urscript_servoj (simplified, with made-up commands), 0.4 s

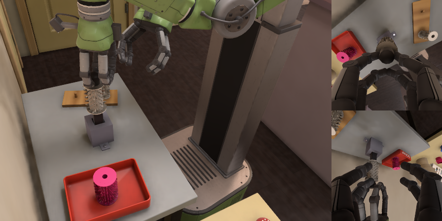R joints -49 -35 33 116 13 -87 -47, 374 59 196, 57 35 -74, -51 86 1, 56, tips 18 -36 146, 18 36 146, -18 36 146, -18 -36 147. L joints -17 -5 51 71 107 163 174, 483 77 201, 0 0 -100, -64 -77 0, 22, tips 19 19 146, 18 -19 146, -18 -4 141, -18 6 142. Torso joints 794. Base. Camera 682 576 591, -46 -58 -67, -82 56 7
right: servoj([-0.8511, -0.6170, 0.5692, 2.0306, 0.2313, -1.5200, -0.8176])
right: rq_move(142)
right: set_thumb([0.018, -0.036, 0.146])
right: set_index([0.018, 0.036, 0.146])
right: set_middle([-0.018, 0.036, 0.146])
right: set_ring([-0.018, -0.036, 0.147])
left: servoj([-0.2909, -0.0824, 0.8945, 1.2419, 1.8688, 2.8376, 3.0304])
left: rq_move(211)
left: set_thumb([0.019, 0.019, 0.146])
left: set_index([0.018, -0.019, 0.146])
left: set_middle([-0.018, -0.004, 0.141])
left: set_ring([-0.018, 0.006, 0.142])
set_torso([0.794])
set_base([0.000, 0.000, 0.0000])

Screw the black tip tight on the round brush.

right: servoj([-0.8520, -0.6176, 0.5689, 2.0311, 0.2304, -1.5195, -0.8170])
right: rq_move(141)
right: set_ring([-0.018, -0.037, 0.147])
left: servoj([-0.2853, -0.0898, 0.9312, 1.1994, 1.9096, 2.7926, 2.8486])
left: rq_move(241)
left: set_thumb([0.018, -0.012, 0.130])
left: set_index([0.018, 0.024, 0.121])
left: set_middle([-0.018, 0.022, 0.124])
left: set_ring([-0.018, -0.021, 0.125])
